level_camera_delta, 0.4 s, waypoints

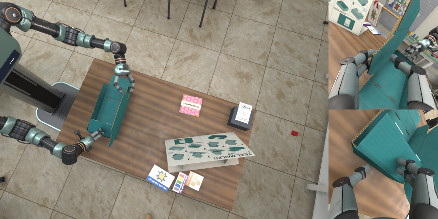R -389 1240 166, 28 80 53, 78 -52 36, 60, tips 0 -39 145, 12 38 147, -12 38 146. L -221 1150 400, 16 30 -94, -88 -38 -28, 30, tips 0 24 146, 12 -23 147, -12 -24 147. Base. Camera 1327, 0 97 24, 100 1 0

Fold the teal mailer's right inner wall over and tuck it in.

R500502500500501500499t500500500i500498500m500500500 L479496506501503498499t500500500i500500500m500501500 B500500500
